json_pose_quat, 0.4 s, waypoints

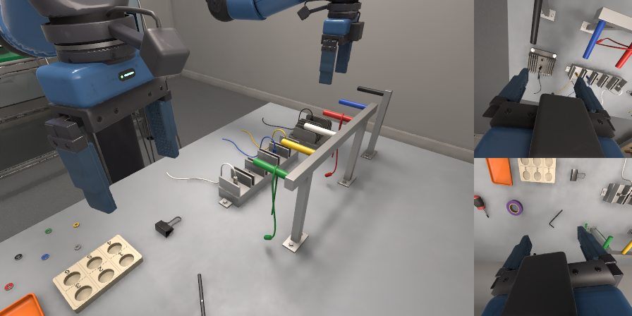R 569 -280 243, 5 1 -100, -23 97 0, 94. L 573 274 217, 4 0 -100, 3 -100 0, 94. Base. Camera 810 -399 424, -52 64 -56, 78 63 -1
{"right": {"position": [0.569, -0.280, 0.243], "rotation": [0.027, -0.115, 0.993, 0.003], "gripper": 0.094}, "left": {"position": [0.573, 0.274, 0.217], "rotation": [0.002, -1.000, -0.017, -0.018], "gripper": 0.094}, "base": [0.000, 0.000, 0.000]}

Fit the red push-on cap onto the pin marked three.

{"right": {"position": [0.568, -0.280, 0.244], "rotation": [0.028, -0.115, 0.993, 0.003]}, "left": {"position": [0.572, 0.274, 0.217], "rotation": [0.002, -1.000, -0.017, -0.019]}, "base": [0.011, 0.000, 0.000]}
